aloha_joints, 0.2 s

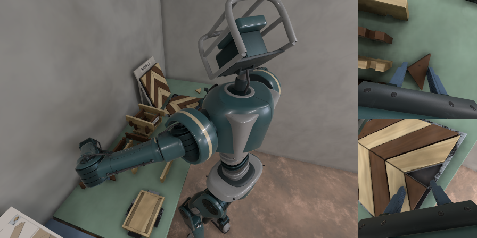R joints 60 66 -95 104 -143 45 80, 482 -342 35, 51 -3 -86, -26 -96 -12, 59. L joints 64 61 -90 71 -84 76 -143, 419 427 23, -24 -14 -96, -49 87 -1, 47. Torso joints 454. Base. Camera -230 500 837, 58 -50 -64, -66 -75 -2
[1.117, 1.064, -1.577, 1.244, -1.462, 1.334, -2.499, 0.43, 1.052, 1.157, -1.652, 1.821, -2.493, 0.792, 1.390, 0.54, 0.454, 0.000, 0.000, 0.000]

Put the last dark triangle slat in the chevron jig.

[1.122, 1.070, -1.575, 1.253, -1.462, 1.341, -2.496, 0.34, 1.078, 1.179, -1.638, 1.854, -2.457, 0.818, 1.363, 0.54, 0.454, 0.000, 0.000, 0.000]
